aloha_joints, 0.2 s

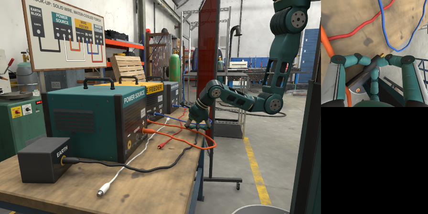R joints -23 2 111 -21 -82 151, 435 11 25, 7 -61 -79, -82 -49 30, 19, tips 0 -19 136, 12 7 134, -17 10 136. Torso joints 665. Base. Camera 352 1006 344, 26 -94 -22, -96 -27 -1
[-0.395, 0.040, 1.929, -0.374, -1.440, 2.642, 0.13, 0.000, -0.019, 0.136, 0.012, 0.007, 0.134, -0.017, 0.010, 0.136, 0.665, 0.000, 0.000, 0.000]

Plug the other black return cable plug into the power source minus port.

[-0.422, 0.037, 1.978, -0.386, -1.495, 2.647, 0.02, 0.000, -0.015, 0.134, 0.009, 0.005, 0.132, -0.011, 0.006, 0.132, 0.665, 0.000, 0.000, 0.000]
